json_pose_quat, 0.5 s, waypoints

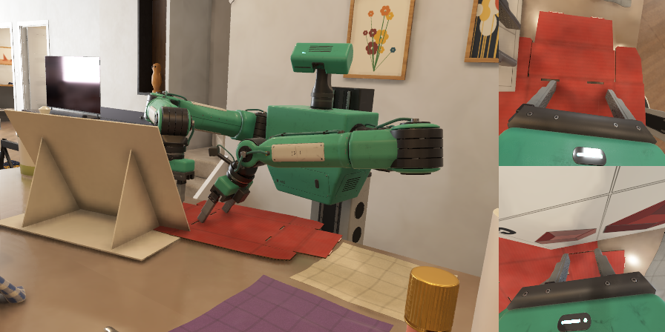R 651 -11 973, 7 3 -100, 37 -93 0, 50. L 519 16 938, 13 -51 -85, -97 -24 -1, 99. Base. Camera 1220 814 1286, -70 -68 -20, -70 71 6
{"right": {"position": [0.651, -0.011, 0.973], "rotation": [0.006, -0.982, -0.186, -0.036], "gripper": 0.050}, "left": {"position": [0.519, 0.016, 0.938], "rotation": [0.167, 0.756, -0.595, 0.216], "gripper": 0.099}, "base": [0.000, 0.000, 0.000]}

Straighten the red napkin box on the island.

{"right": {"position": [0.649, 0.018, 0.957], "rotation": [0.008, -0.981, -0.189, -0.035]}, "left": {"position": [0.521, 0.020, 0.924], "rotation": [0.162, 0.759, -0.597, 0.202], "gripper": 0.100}}
